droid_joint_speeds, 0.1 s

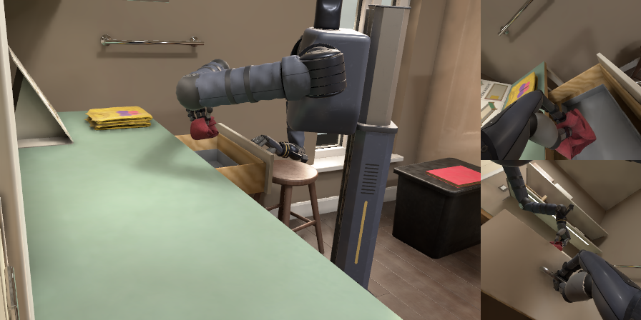R joints 17 71 -114 86 -119 -101 165, 243 -352 69, 77 49 -41, 34 22 91, 0, tips 16 42 123, 22 49 124, 7 45 123, -12 48 122, -27 56 110. L joints 76 -7 -89 92 47 -70 55, 420 -233 217, 0 -1 -100, -67 74 0, 5, tips 19 -28 125, 22 -49 125, 8 -47 126, -13 -47 122, -28 -49 109. Torso joints 574. Base. Camera 188 1356 639, 5 -94 -33, -99 -8 6

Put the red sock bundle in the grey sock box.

[0.01, 0.02, 0.00, 0.03, -0.01, 0.01, 0.00, 1.00, 0.000, 0.000, 0.000, 0.000, 0.000, 0.000, 0.000, 0.000, 0.000, 0.000, 0.000, 0.000, 0.000, 0.000, 0.000, -0.52, -0.02, -0.27, 0.05, -0.59, 0.04, 0.19, 1.00, 0.000, 0.000, 0.000, 0.000, 0.000, 0.000, 0.000, 0.000, 0.000, 0.000, 0.000, 0.000, 0.000, 0.000, 0.000, -0.007, 0.000, 0.000, 0.00]
